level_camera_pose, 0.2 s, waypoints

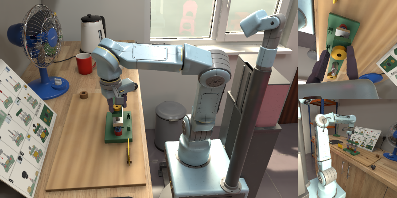R -115 512 730, 0 100 0, -82 1 -57, 38. Base. Camera 664, 1 54 84, 100 -1 0
R471628432500600500418501443038 B500500500

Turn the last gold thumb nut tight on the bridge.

R472628431500600501446501416044
